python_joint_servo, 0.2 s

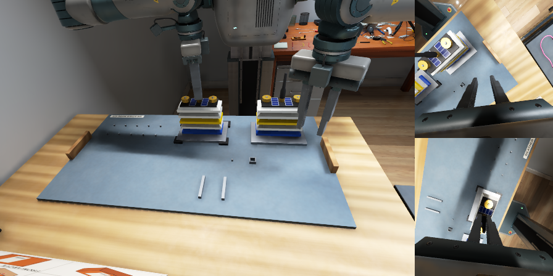R joints 93 41 -88 128 94 -92 166, 471 -162 1025, 0 0 -100, -98 -19 0, 13. L joints 88 32 -84 101 89 -95 -143, 610 140 1014, 1 0 -100, 52 86 1, 37. Torso joints 736. Base. Camera 1049 -15 1344, -75 -17 -64, -15 98 -9
right.servo_j([1.624, 0.715, -1.529, 2.227, 1.646, -1.607, 2.895])
right.gripper.move(0.013)
left.servo_j([1.543, 0.559, -1.465, 1.758, 1.553, -1.664, -2.490])
left.gripper.move(0.037)
torso.move(0.736)
base.move(0.000, 0.000, 0.000)

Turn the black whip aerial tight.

right.servo_j([1.623, 0.715, -1.531, 2.226, 1.646, -1.606, 2.914])
right.gripper.move(0.008)
